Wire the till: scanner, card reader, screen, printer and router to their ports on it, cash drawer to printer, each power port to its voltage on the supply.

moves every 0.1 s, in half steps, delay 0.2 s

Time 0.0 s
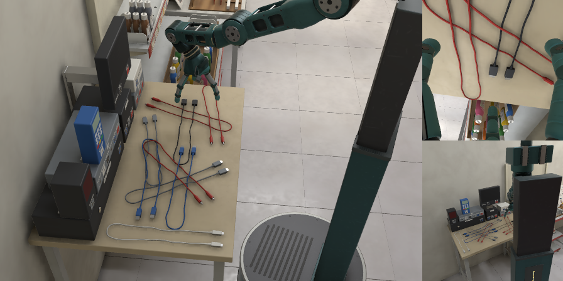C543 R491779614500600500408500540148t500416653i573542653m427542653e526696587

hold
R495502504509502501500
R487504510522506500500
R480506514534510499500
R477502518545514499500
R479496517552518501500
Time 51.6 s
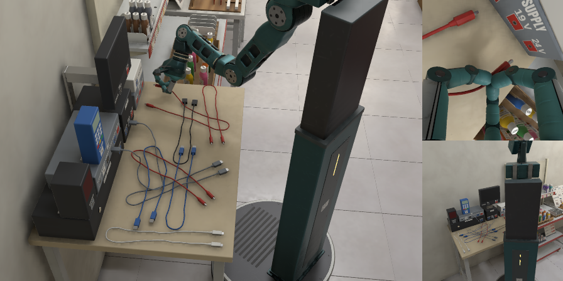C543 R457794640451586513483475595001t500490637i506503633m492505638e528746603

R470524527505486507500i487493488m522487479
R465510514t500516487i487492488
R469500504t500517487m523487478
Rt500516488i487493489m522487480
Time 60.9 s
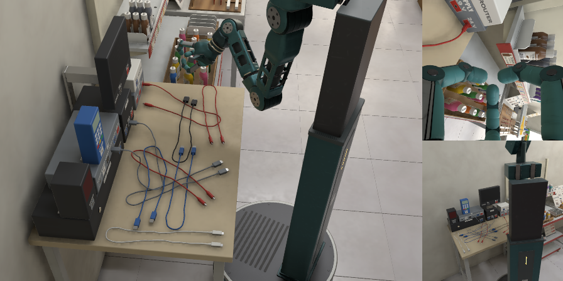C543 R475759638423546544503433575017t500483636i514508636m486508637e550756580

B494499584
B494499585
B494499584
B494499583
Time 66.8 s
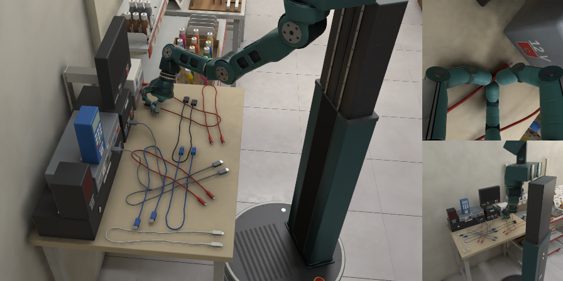C543 R447804621456588516488477596007t500490636i513507634m491505636e520735588

R503506497t500505497i497498500
R503502497i497498499m507496495
R503498497
R506492498t500506496i497498500m509495494
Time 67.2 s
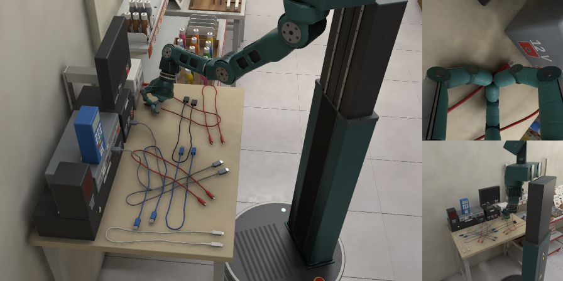C543 R447804621457589516487477596004t500490636i510506632m491505636e520735588

R508482499t500507495i497498499m510494493
R513474499t500508495m510494492
R513470499t500509494i496498498m511494491
R511474500m512493491
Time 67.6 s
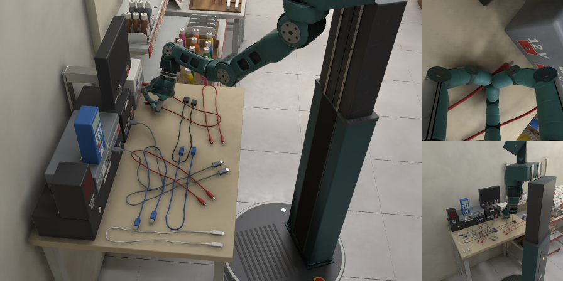C543 R448801620457589515487477597002t500490637i507504632m491505637e521736587

R504486500t500510493i495497497m513493490
hold
Rt500511492i494496495m514492488
hold
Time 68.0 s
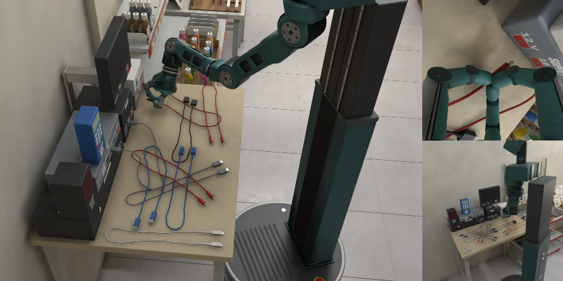C543 R450797620457589515487477597001t500490637i506504632m491505637e523738586

R504490490497496503500t500512491i493496494m516491486
R512474471490490506500
R519468451487484510500t500513490i492495493m517490485
R518472432490478513500
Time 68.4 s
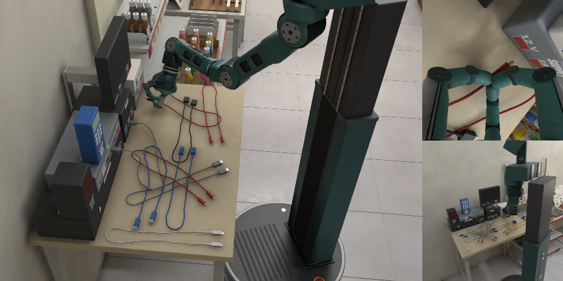C543 R450796619456589513486479597001t500491637i506504632m492505637e523738586

R509490425496476512500t500514489i491495492m518490484
R494512431504478511500i490494492m518489483
R480528445512484508500t500515489m519489483
R473534459516488507500
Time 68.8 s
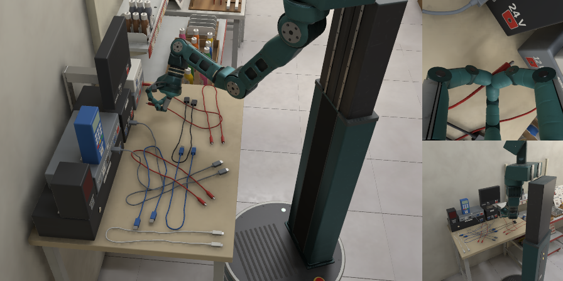C543 R453791605448585502473482595001t500491637i506504632m492505637e529744581

R466528475513492506500
R462514491i489494491
R468502500t500516487i488493490m520488481
Rt500516488
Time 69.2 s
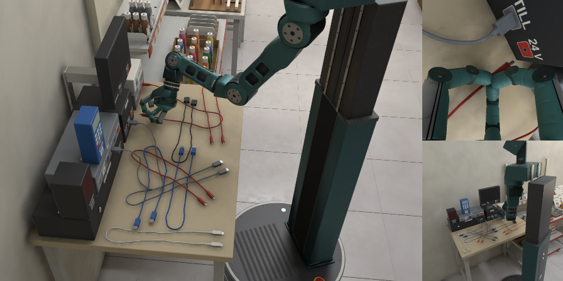C543 R446798598444583505467472590000t500491637i506503632m492505638e529746575

Ri489494491m519489482
hold
hold
R500500500
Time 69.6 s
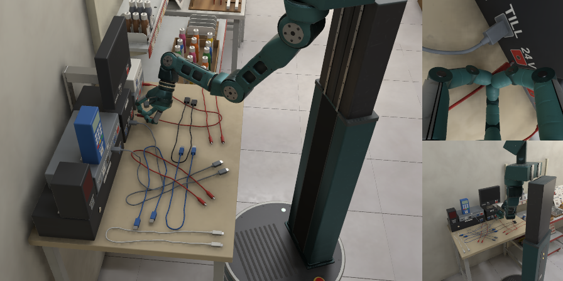C543 R443798598444582505467472590000t500491638i506503633m492505638e526744576

hold
hold
hold
hold
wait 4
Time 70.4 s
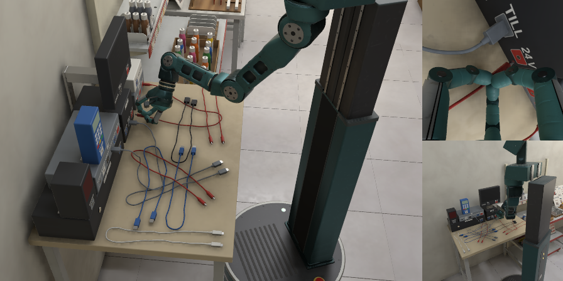C543 R443798598444582505467472590000t500491638i506503633m492505638e526744576

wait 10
R494498502501500497500
R488498503500498496500
R486498503
R490500502
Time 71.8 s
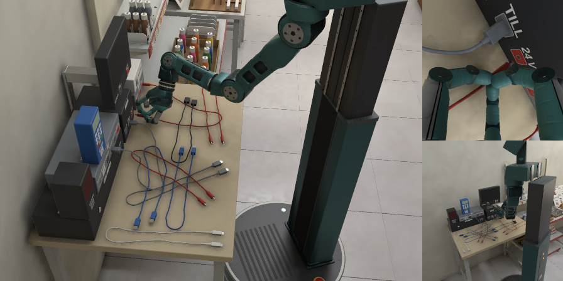C543 R443797598444583505467472590000t500491638i506503633m492505638e525744576

R492500501
R494498500
R494498500
R492498501t500517487i488493489m521488480
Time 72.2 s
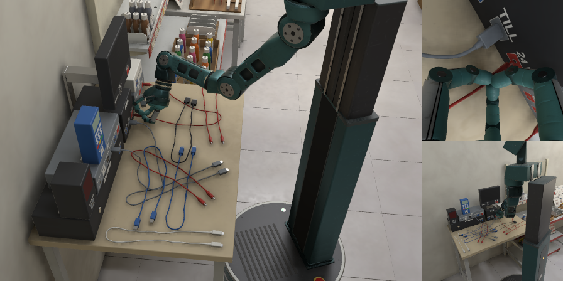C543 R441797599445584505466473590000t500491638i506503633m492505638e522742577

Rt500518485i486492487m523487478
Rt500520483i484491484m525486474
Rt500521482i483490483m525485473
hold
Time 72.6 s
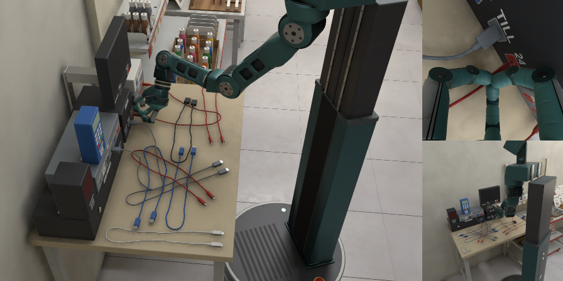C543 R440797599446584505466473590000t500491638i506503633m492505638e522741578

R494498500501500502500
R496496501502500510500
R496494501501500519500
R496494501502500525500
R496492501502500527500
R496492501502500527500
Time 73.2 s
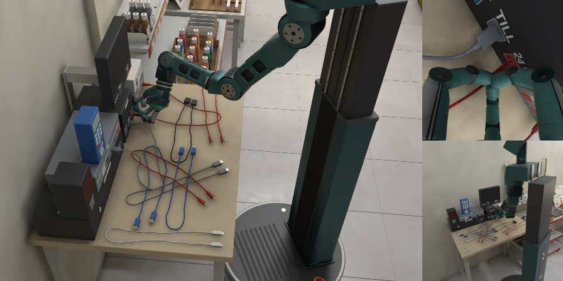C543 R440797599441581505467470590000t500491638i505503633m492505638e524743577

R496492500502500525500
R494494500
R489496500501500508500
R484494502
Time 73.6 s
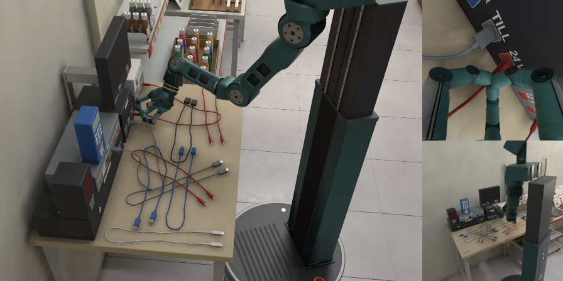C543 R440796599428569506473464589000t500491638i505503633m492505638e531747574

R479494502
R477492503
R473490502
R471490503m526485473
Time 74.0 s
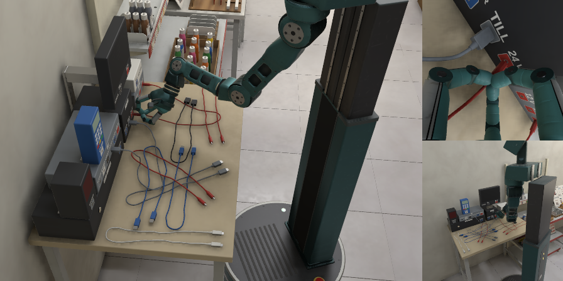C543 R440796599427568506474464589000t500491637i505503633m492505638e531747574

R475492503
R472492505
hold
R472492505
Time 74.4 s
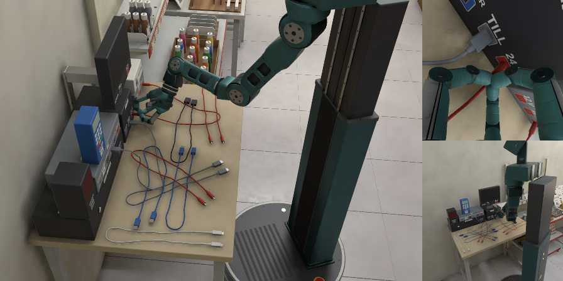C543 R438796599427568506474464589000t500491637i505503633m492505638e530747575

R474494504
R482496503
R492496501
R496498501
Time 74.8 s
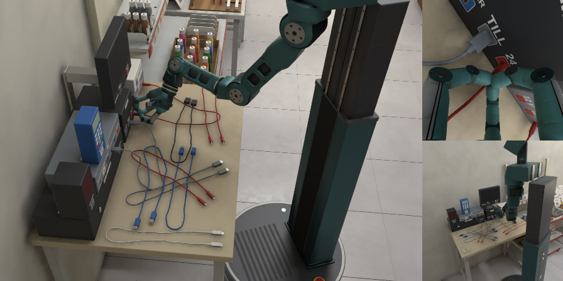C543 R438796599427568506474464589000t500491637i505503633m492505638e530746575

R500500500
hold
hold
R498498501t500518485i486492486m523487478
